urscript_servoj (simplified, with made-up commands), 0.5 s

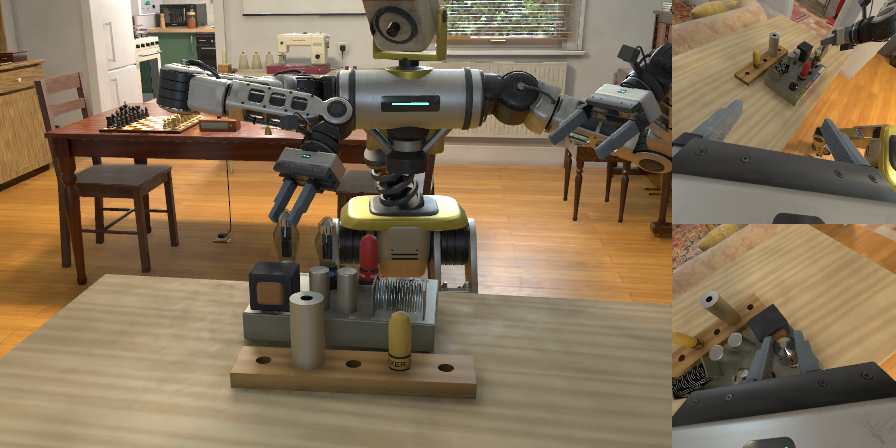R joints 105 46 -105 134 -127 103 117, 434 -226 993, 63 -40 -67, -54 -84 -1, 28. L joints 33 66 1 111 -64 84 -32, 404 257 1107, 31 -77 -56, -93 -37 0, 110. Torso joints 375. Camera 1592 -98 1355, -95 -4 -31, -3 100 -1
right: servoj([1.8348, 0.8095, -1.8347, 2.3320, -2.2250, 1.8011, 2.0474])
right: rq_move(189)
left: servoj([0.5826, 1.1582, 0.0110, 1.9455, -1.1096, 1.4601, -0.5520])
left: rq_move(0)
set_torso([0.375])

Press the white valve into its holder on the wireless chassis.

right: servoj([1.8697, 0.8203, -1.8268, 2.3245, -2.1621, 1.7790, 2.0175])
right: rq_move(254)
left: servoj([0.5883, 1.1600, 0.0104, 1.9447, -1.1065, 1.4624, -0.5490])
